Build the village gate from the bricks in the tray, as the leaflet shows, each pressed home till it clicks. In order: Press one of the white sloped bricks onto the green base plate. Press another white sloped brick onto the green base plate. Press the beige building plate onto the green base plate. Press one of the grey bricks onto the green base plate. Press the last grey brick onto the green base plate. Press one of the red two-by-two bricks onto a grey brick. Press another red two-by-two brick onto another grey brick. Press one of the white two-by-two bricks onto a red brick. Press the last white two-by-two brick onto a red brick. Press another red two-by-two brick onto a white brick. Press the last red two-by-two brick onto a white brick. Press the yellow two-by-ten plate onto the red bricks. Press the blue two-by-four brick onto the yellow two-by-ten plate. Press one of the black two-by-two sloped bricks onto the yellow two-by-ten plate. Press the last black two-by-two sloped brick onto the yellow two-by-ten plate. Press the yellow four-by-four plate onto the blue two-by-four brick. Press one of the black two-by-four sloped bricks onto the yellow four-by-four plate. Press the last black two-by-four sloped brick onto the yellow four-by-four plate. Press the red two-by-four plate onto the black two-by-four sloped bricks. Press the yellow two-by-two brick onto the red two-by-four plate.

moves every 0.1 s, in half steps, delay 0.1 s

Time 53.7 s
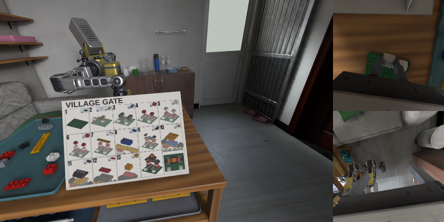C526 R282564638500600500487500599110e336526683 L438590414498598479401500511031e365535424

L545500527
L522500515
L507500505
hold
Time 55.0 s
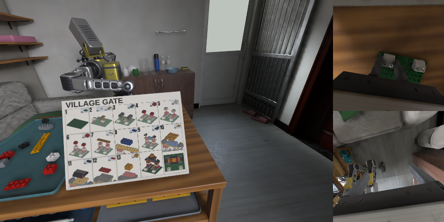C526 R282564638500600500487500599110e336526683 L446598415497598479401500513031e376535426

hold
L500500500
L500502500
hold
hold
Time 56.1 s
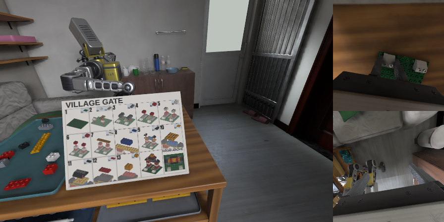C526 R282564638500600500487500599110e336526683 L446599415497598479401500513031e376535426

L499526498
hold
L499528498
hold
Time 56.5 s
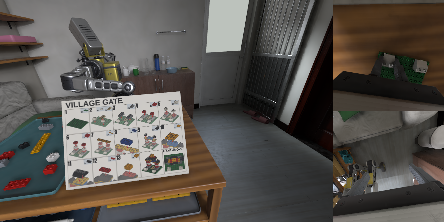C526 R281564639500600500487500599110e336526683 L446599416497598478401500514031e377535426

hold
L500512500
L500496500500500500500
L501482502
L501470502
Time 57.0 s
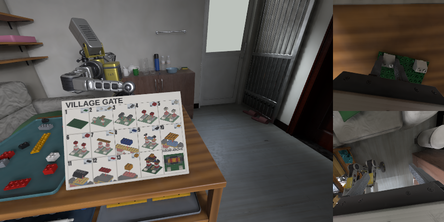C526 R282564638500600500487500599110e336526683 L446598415497598478401500513031e376535426

L500468500
L500472500
L500474509502500499500
L501476518
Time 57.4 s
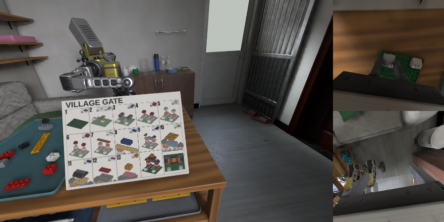C526 R282563638500600500487500599110e336526683 L446592416498598478401501513030e376535426

L501486513503500501500
hold
L501500502
hold
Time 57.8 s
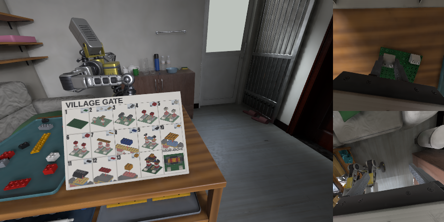C526 R282563638500600500487500599110e336526683 L447589418498598480401500513031e376535426

hold
hold
L498516488
L497532479
L496536481
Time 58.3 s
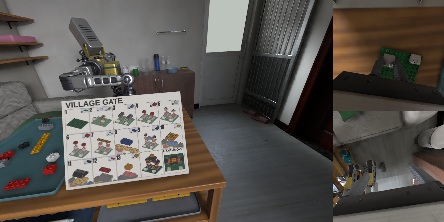C526 R282564638500600500487500599110e336526683 L447590418498598480401500513030e376535426

L499532494
L500524500
L500518500
hold
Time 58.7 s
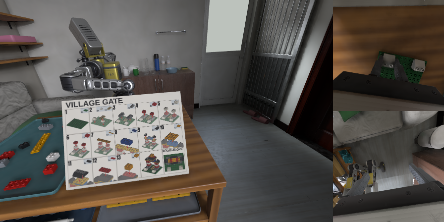C526 R282564638500600500487500599110e336526683 L446597415498598480401500513031e376535426

hold
hold
L500502500
L500504500
L500508500
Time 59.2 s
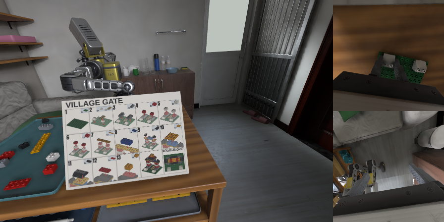C526 R282564638500600500487500599110e336526683 L446598415498598480401500513031e376535426

L500512500
L500516500
L500522500
L500522500
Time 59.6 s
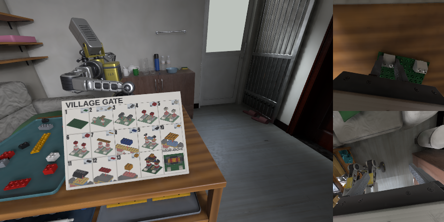C526 R282564638500600500487500599110e336526683 L446599415498598479401501513031e376535426

hold
hold
L500510500500500500500
L500502500
L500500500
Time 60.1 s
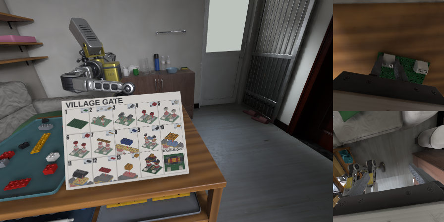C526 R282564638500600500487500599110e336526683 L446600415498598479401500513030e376535426

L500498500499500498510
hold
L500496500
L501478502
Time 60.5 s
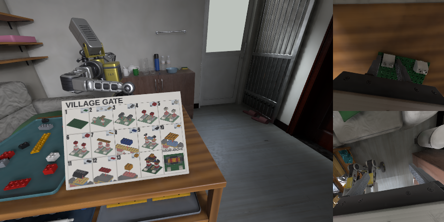C526 R282564638500600500487500599110e336526683 L446600415498598479401501513040e376535426

L495456498
L472446486503498501500
L443448473
L419466463504498500500
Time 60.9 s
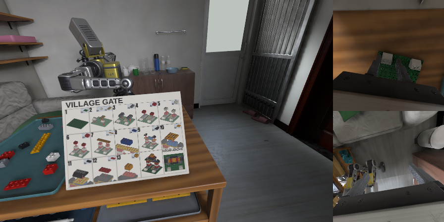C526 R282563638500600500487500599110e336526683 L444592414498598479401501513040e373535426

L409484457504498500500e412512495
L404496453505498502500e411520502
L404500453507498501490e413518505
L404502456
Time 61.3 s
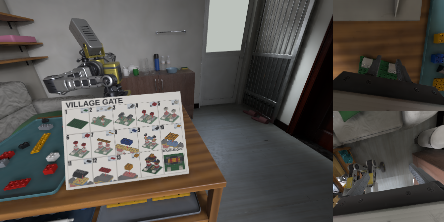C526 R282564638500600500487500599110e336527683 L425587405499598482401501511040e355537424

L403504454504498500500
L403502454504498500500
L404502453505498502500
L404502456505498502500
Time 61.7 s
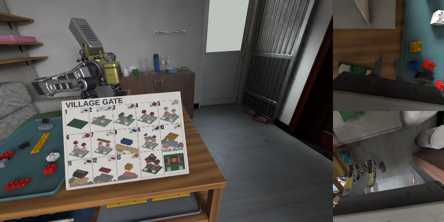C526 R282564638500600500487500599110e336526683 L405588396500599486400501510030e337539427

L404502456504498500500
L403502454504498500500
L404502453504498500500e459508521
L404502453504498500500
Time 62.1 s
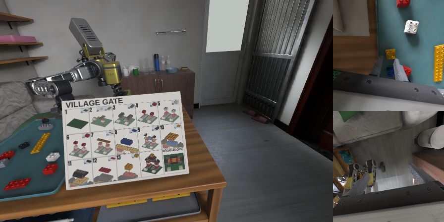C526 R282564638500600500487500599110e336526683 L384588386500600490400501508030e325540432

L405502455504498500500
L404502456505498502500
L404502456505498502500
L403502454504498500500
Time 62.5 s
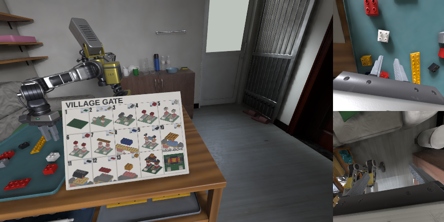C526 R282564638500600500487500599110e336526683 L364588377500600494400501507030e319540436

L405502455504498500500
L411502456503498501500
L421502462503498501500
L438502468503498501500
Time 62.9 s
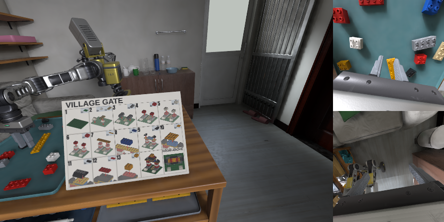C526 R282564638500600500487500599110e336526683 L344589367501600498400501505030e318538436

L456500479
L477500488501498502500
hold
hold
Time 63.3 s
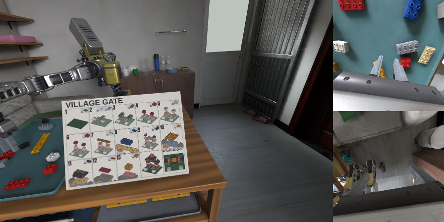C526 R282564638500600500487500599110e336526683 L333589363501600500400501504030e322537434

hold
B504500500
B515500500
B531500499
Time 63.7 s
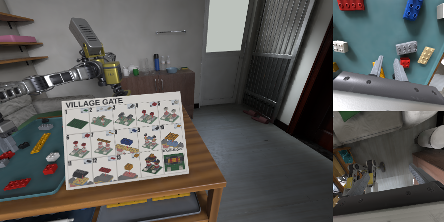C526 R282563638500600500487500599110e336526683 L333589362500600500400500504030e322537434

B546500499
B553500498
B553500498
B546500499
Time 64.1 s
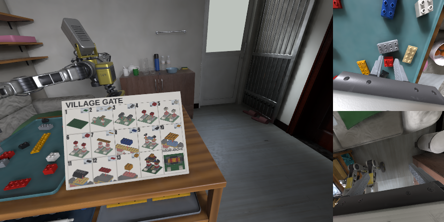C526 R265564636500600500487500599110e319526680 L316589360500600500400500504030e304537432

B534500500
B517500500
hold
hold
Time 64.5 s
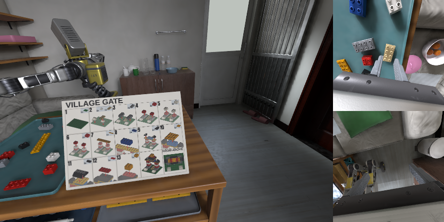C526 R249564634500600500488500599110e304526679 L300589358501600500400501504030e289537430

hold
hold
hold
L497524499
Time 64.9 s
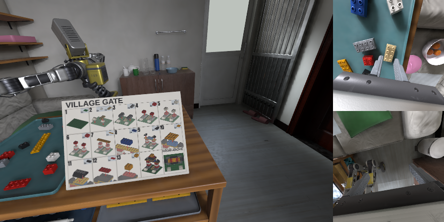C526 R251564635500600500488500599110e305526679 L301589358500600500400500504030e290537430

L495546498
L495548498
L498536501
L501524502
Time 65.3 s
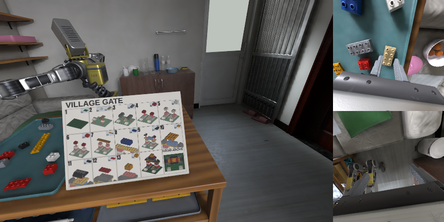C526 R250564634500600500488500599110e305526679 L300596358500600500400500504030e290540430

L500516500
L500510500
L500506500
hold
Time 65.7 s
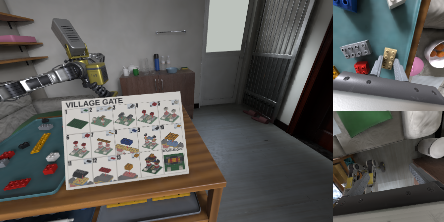C526 R250564635500600500488500599110e305526679 L300600358500600500400500504030e290542430

hold
L500500500500500500470
hold
hold
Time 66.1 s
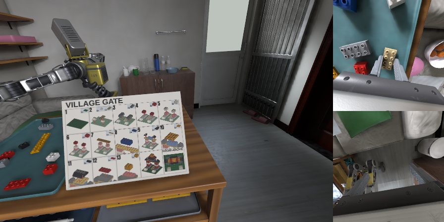C526 R250564635500600500488500599110e305526679 L300601358500600500400500504025e290542430

hold
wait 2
L504476502
L511454507
L541454523
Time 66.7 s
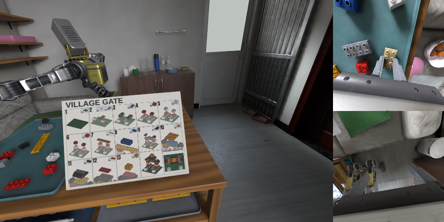C526 R250563634500600500488500599110e305526679 L300597359500600500400500504025e290542430

L570470538500502500500
L589484548
L594492552502502499500
L598498555502502499500e502510499
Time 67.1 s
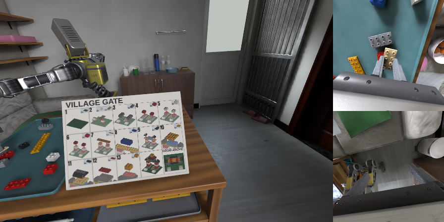C526 R250564635500600500488500599110e305526679 L315591367500600499400500505025e285539432

L600500554e510514494
L599500552500502500500
L597498553
L597498553502502499500
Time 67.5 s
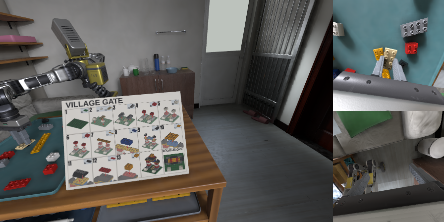C526 R250564635500600500488500599110e305526679 L336591378500600499400500507025e287541432

L597500553502502499500
L597500553
L597498553500502500500
L595498554
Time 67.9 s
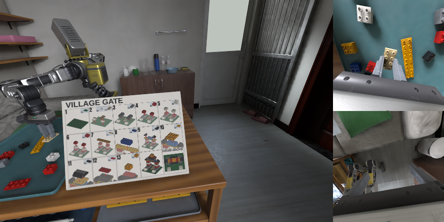C526 R250564635500600500488500599110e305526679 L357591389500600500400500508025e294540428

L594498552502502499500
L596498551
L597498553500502500500
L597498553
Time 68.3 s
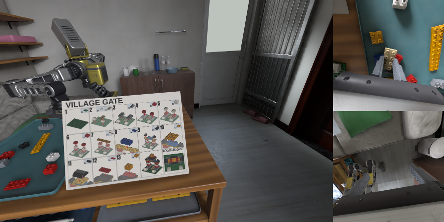C526 R250564635500600500488500599110e305526679 L377590401500600500400500509025e307539423

L597498553
L597498553501502497500
L597498553
L596498551500502500500
